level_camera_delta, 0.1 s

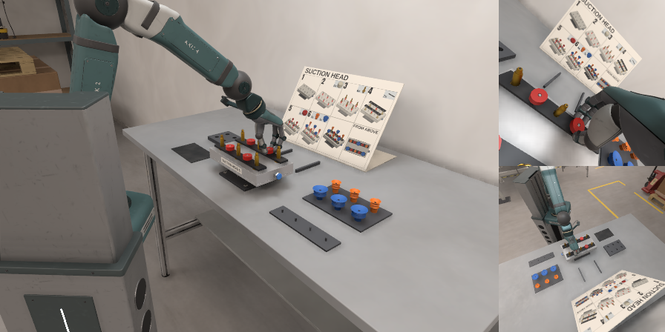R 56 410 987, 0 100 0, 85 0 53, 16, tips 8 31 123, 24 62 124, 5 62 125. Base. Camera 511, 0 43 90, 100 1 0

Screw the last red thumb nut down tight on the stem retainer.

R501500498516525507484t513532486i497487495m500483492 B500500500
